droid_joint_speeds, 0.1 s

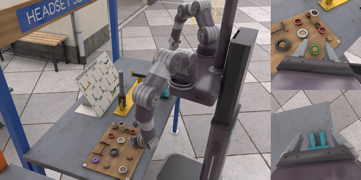R joints 38 40 57 65 -95 17 -45, 373 -513 121, 7 -43 -90, -99 -17 0, 94. L joints 82 68 43 84 76 45 -20, 234 334 58, 63 -44 -64, -58 -82 0, 57. Torso joints 826. Base. Camera -263 1145 1008, 43 -71 -55, -86 -51 -1

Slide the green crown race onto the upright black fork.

[0.00, -0.01, 0.00, 0.01, 0.00, 0.00, 0.00, 0.00, 0.01, 0.14, -0.03, -0.12, -0.01, 0.00, 0.01, 0.39, -0.001, 0.000, 0.000, 0.00]
